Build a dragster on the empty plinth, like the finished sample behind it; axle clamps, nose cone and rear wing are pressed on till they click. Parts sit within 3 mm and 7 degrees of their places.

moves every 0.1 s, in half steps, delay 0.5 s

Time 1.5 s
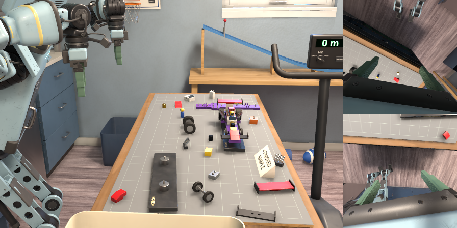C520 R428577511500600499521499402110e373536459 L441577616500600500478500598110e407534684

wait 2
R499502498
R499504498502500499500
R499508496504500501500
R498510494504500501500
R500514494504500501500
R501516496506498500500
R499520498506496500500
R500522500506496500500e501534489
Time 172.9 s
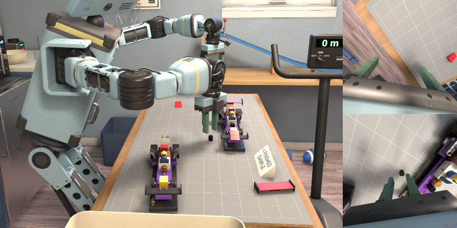C520 R529624540499600500576500565032e473571489 L545603683500600500423500436110e476554718

R500508503
R500516503499500498500
R500522503
R501524502
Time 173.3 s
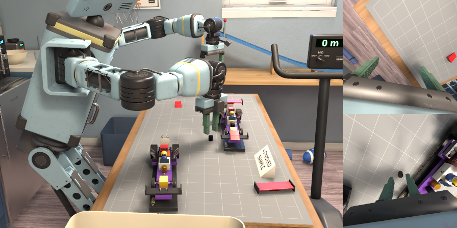C520 R529624540499600500576500565032e473571489 L544603683500600500423500436110e476554718

R500524500
R500518500
R500510500
hold
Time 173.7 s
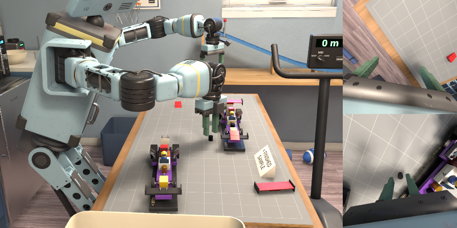C520 R529626541500600500576500565032e473572489 L545603683500600500423500436110e476554718

hold
R500500500500500500468
hold
hold
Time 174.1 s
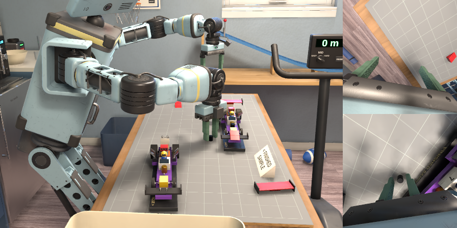C520 R529631541500600500576500565032e473574489 L545603683500600500423500436110e476554718

hold
hold
hold
R499482498
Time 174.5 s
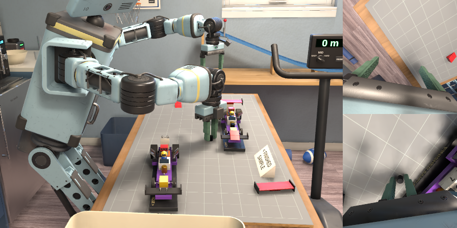C520 R529631541500600500576500565017e473574489 L544603683500600500423500436110e476554718

R497464492500502500500
R489460476500506500500
R478464454500512500500
R464462429500518500500
R456462411500522500500
R452464399501526502500e421480444
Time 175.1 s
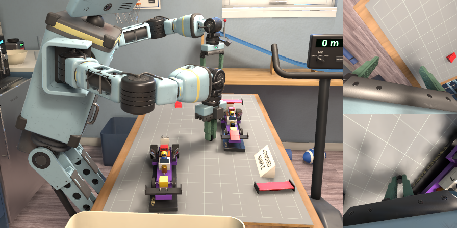C520 R529630541500600500576500565014e473574489 L545603683500600500423500436110e476554718

R449470396501526502500
R449474396500526500500
R449474396498526501500
R449474396498526501500
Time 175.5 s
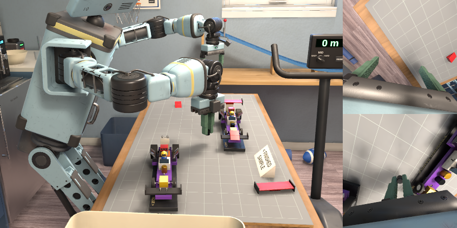C520 R525621532501600500581500558014e466571482 L545603683500600500423500436110e476554718

R449474396500528500500
R448474394500528500500
R449476396498526501500
R454486405498524501500
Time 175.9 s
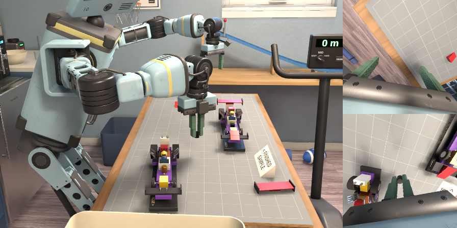C520 R514615510501600501591499541014e448568471 L544603683500600500423500436110e476554718

R458500414500522500500
R464518425500518500500
R469534438498516501500
R479540458498510501500
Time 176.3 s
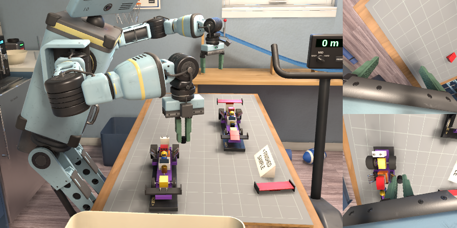C520 R502609487501600501598499522014e430567465 L544603683500600500423500436110e476554718

R490536480500506500500
R497522492
hold
R500500500
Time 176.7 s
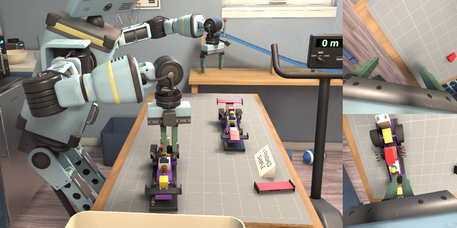C520 R493609469501600501600499506014e418566464 L544603683500600500423500436110e476554718

hold
hold
R501502502
R503504500
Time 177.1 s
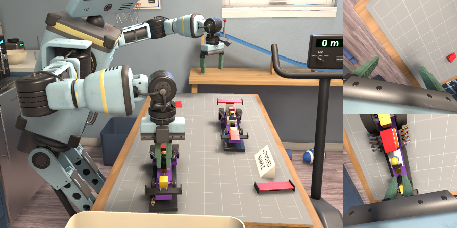C520 R490616463500600501600500500014e414566464 L544603683500600500423500436110e476554718

R502512499e500508497
R499518498
R500516500
R500512500
R500510500
R500510500
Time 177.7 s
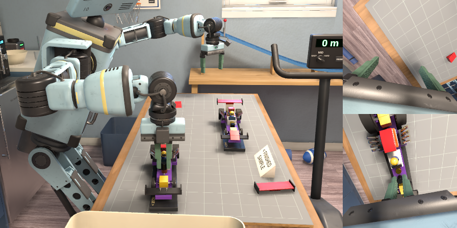C520 R491617463500600501600500500014e414566464 L544603683500600500423500436110e476554718

R500508500
R500506500
hold
hold
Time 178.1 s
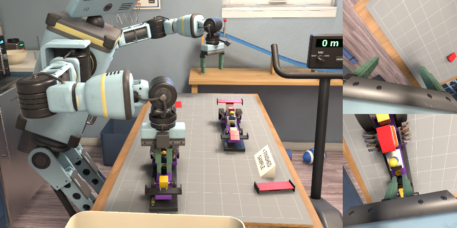C520 R491620463500600501600500500014e414567464 L544603683500600500423500436110e476554718

R500502500500500500510
hold
hold
hold
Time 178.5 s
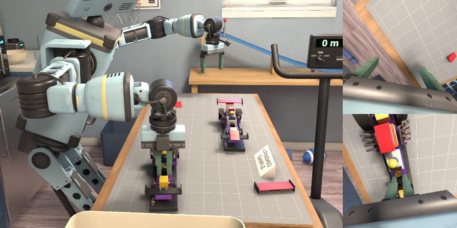C520 R491621463500600501600500500014e414567464 L544603683500600500423500436110e476554718

R500488503
R500468503
R502452516500500500522
R504446535
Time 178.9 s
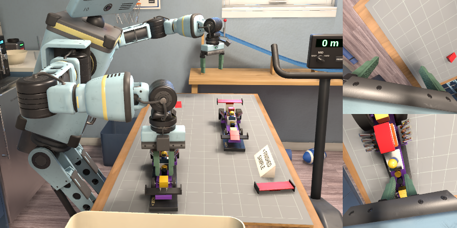C520 R491622463500600501600500500024e414567464 L545603683500600500423500436110e476554718

R506452558
R506464575
R507480592500498500500
R507492610
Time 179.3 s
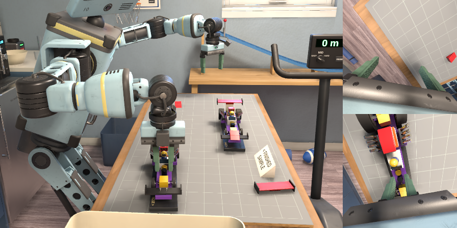C520 R490616464500600501600500500027e414567464 L544603683500600500423500436110e476554718

R510500623
R509506626
R509510626503498500500
R508510624e575498514
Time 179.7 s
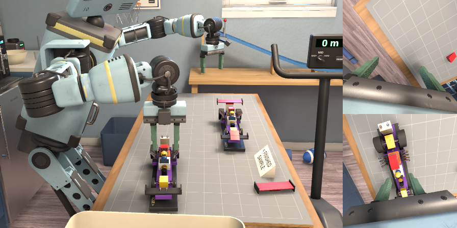C520 R491608477500600500600500501046e417567464 L544603683500600500423500436110e476554718

R508512624e580496520
R508510624e593496530
R506512625
R508512624
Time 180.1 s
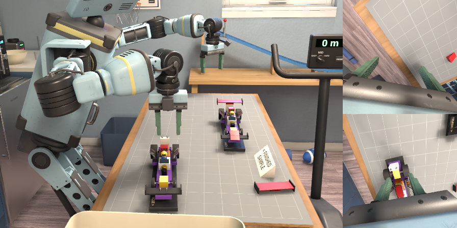C520 R493608502500600499600500501046e426567465 L544603683500600500423500436110e476554718

R508510624
R505514624503498500500
R508512624e596498581
R508512624e591496592
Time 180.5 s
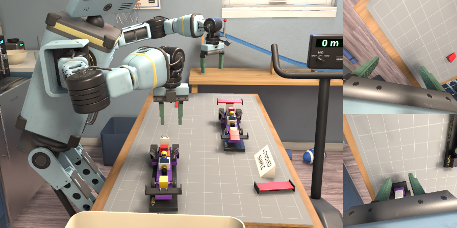C520 R495611529500600500600500502046e444566469 L544603683500600500423500436110e476554718

R508510624e584500599
R505512624e576506605
R507512622500498500500e567504612
R507512622e555504614
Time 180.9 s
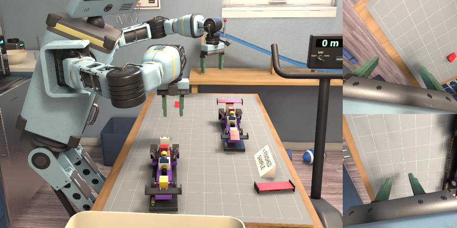C520 R497614555500600500600500503046e466567482 L544603683500600500423500436110e476555718

R507510622e545504616
R505512624e535506616
R506512621e525504616
R507512622502498499500e516504618
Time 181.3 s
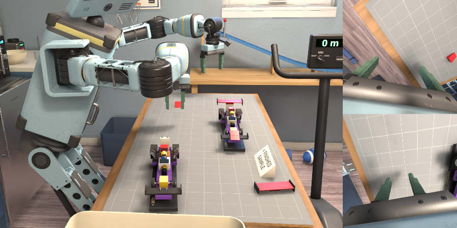C520 R499616582500600500600500503046e485567504 L545603683500600500423500436110e476554718

R508516617e506506615
R507516610
R506518588
R505522556
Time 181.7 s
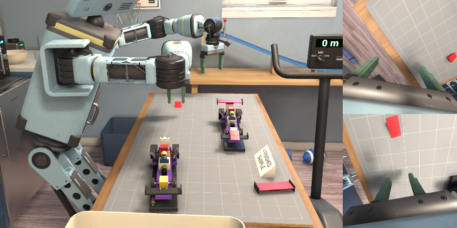C520 R500618608500600499600500504046e495568529 L545603683500600500423500436110e476554718

R504518529
R503508510
hold
R502500499
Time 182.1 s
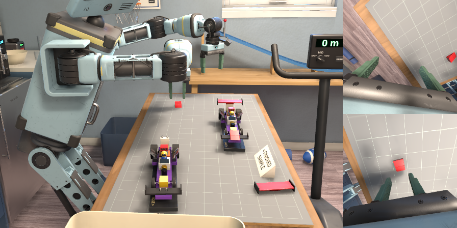C520 R502622633500600499600500504046e497569554 L545603683500600500423500436110e476554718

hold
hold
R500508500
R502516499
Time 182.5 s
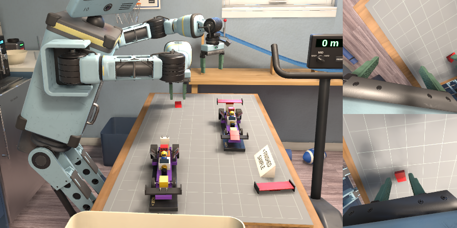C520 R502625639500600500600500504046e496571563 L544603683500600500423500436110e476554718

R502524499
R502526499
R500524500498500501500
R500518500
R498510501
R500504500
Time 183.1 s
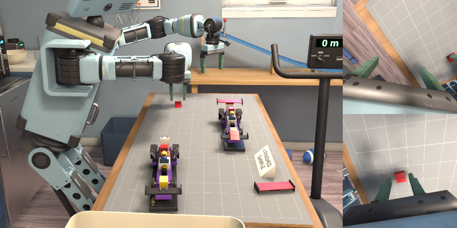C520 R502626639500600500600500504046e496572562 L544603683500600500423500436110e476554718

hold
R500500500500500500460
R500500500500500500460
R500500500500500500461
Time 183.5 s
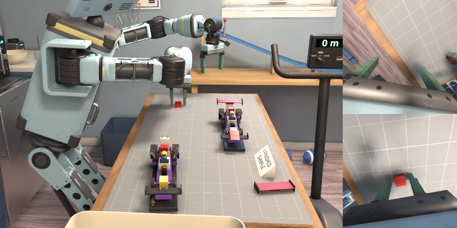C520 R503631638500600499600500504046e496575563 L544603683500600500423500436110e476554718

hold
hold
hold
E507500
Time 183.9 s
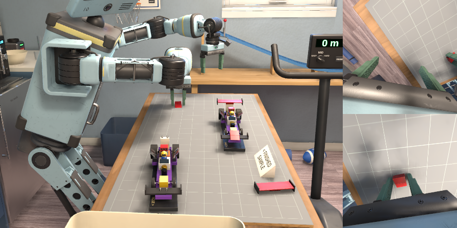C520 R503632638500600499600500504030e496575563 L544603683500600500423500436110e476554718

E527500
E558500
E591500
E620500
E641500
E650500
E647500
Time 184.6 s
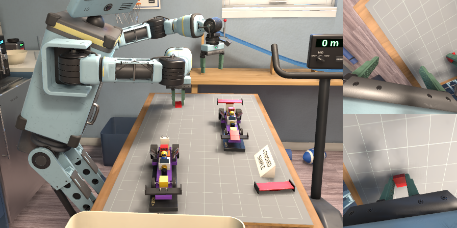C520 R503632638500600499600500504030e496575563 L544603683500600500423500436110e476554718

E633500
E608500
E575500
hold
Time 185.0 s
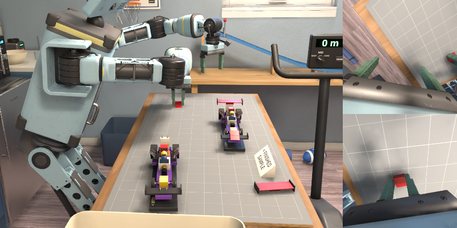C520 R503632638500600499600500504030e496575563 L544603683500600500423500436110e476554718

hold
hold
hold
hold
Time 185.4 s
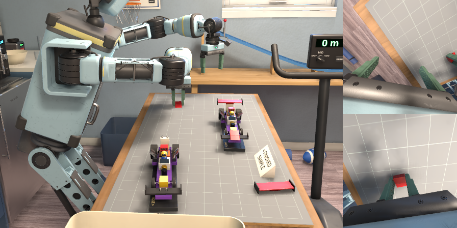C520 R503632638500600499600500504030e496575563 L544603683500600500423500436110e476554718

hold
hold
R499480497
R500462488500496500500
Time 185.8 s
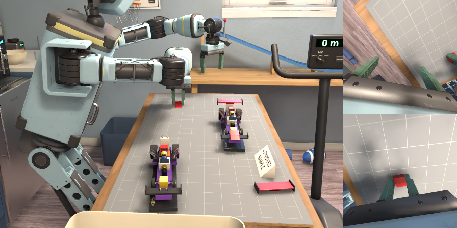C520 R503632638500600499600500504030e496575563 L544603683500600500423500436110e476554718

R501456465500490500500e507470464
R500460441500482500500
R503458411500472500500
R503458390500464500500
R502460380500460500500
R502462375499458502500e485480380
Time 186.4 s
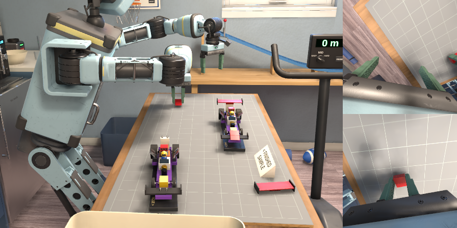C520 R503628637500600499600500506030e496573562 L545603683500600500423500436110e476554718

R501464374499460502500e475480381
R502466375499460502500e465484384
R504464373498458499500
R502466375498460499500
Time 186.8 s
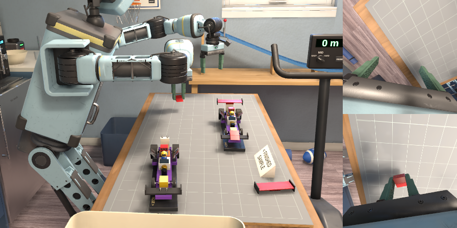C520 R503619620500600500597500525030e497568544 L545603683500600500423500436110e476554718

R501466377499460502500
R501468384499462502500
R501474410500472500500
R503482437500480500500e460492455
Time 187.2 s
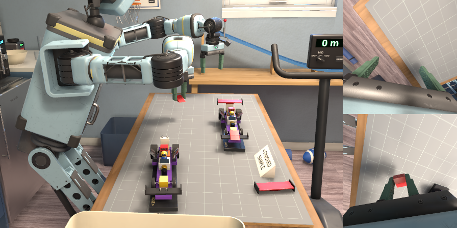C520 R503611593500600500585500552030e492565518 L544603683500600500423500436110e476555718

R502492468
R501498491497496501500
hold
R501498503500500500500
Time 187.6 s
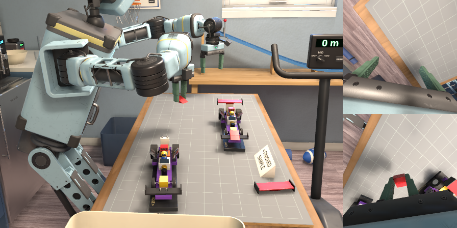C520 R503604567500600500566500575030e480564496 L544603683500600500423500436110e476555718

R500500500 B500499499
B500495493
B500489482
B500482469
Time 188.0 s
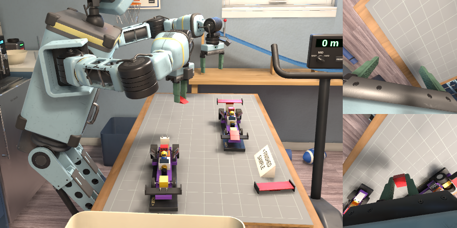C520 R503601559500600500559500581030e474563490 L544603683500600500423500436110e476554718

B499475458
R500500496 B499470451
B499468447
B499468447
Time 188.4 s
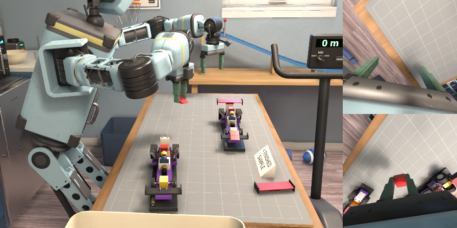C520 R503601558500600500559501581030e474563489 L545603681500600500423500436110e477554717

B499470450
B499475457
B500481468
B500488480
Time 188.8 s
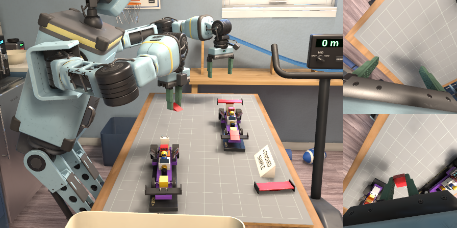C520 R496601536500600500568500573030e459563471 L553603653500600500416500446110e489554697

B500495491
B501495491
B504489481
B507481467
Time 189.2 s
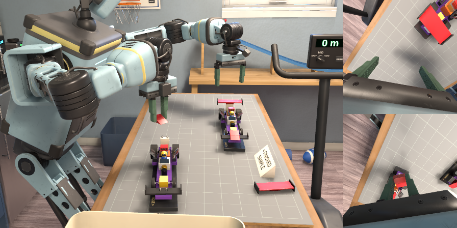C520 R483602506500600500579500561030e434563447 L557603613500600500408500460110e502554665

B508473456
B509469450
B510467447
B509468448
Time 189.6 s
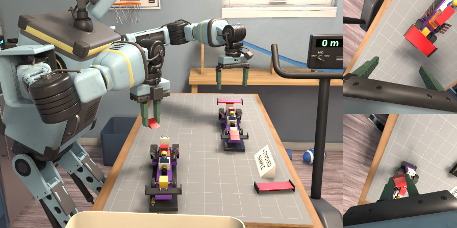C520 R480601502500600500581500559030e431563445 L558603606500600500407500463110e504554661

B508471453
B507476461
B506483471
B503491484
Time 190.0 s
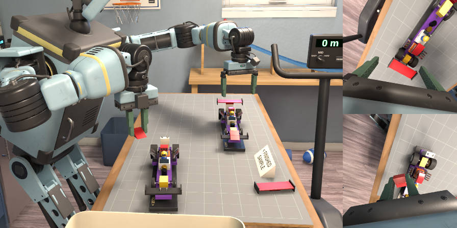C520 R470602480499600500587500549030e414563430 L560603575500600500403500475110e513554636

B502496491
B505493486
B511485471
B516476456
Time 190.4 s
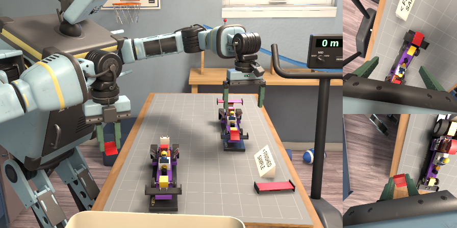C520 R454602457500600500593500536030e392563416 L557603538500600500401500489110e519554606

B519470445
B521467441
B520468442
B518472448
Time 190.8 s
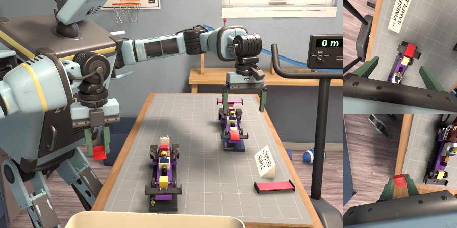C520 R448601451500600499595501530030e382563410 L555603526500600499400500494110e522554591

B514478458
B509486473
B504494489
hold
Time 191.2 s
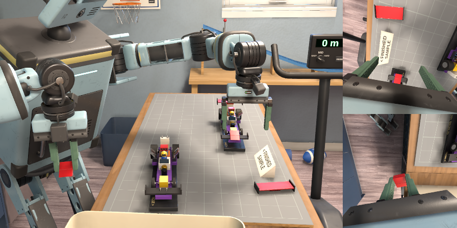C520 R433602430500600500599500517030e364563401 L549603489500600500400500508110e525554562

hold
hold
hold
hold
